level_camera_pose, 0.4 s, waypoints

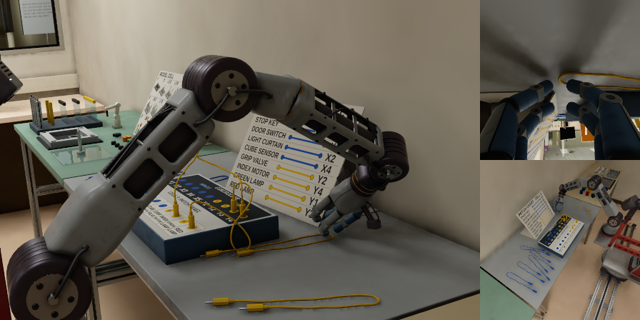R 169 479 1342, -40 71 58, -83 -1 -56, 18, tips 19 -17 147, 18 17 147, -18 17 146, -18 -16 147. Base. Camera 510, -1 23 97, 100 6 0
R542620585460571558417499444018t500500500i500500500m500500500r500500500 B500500500

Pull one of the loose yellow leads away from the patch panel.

R542621585460571558417499444013t500503500i500496500m500498500r500504500
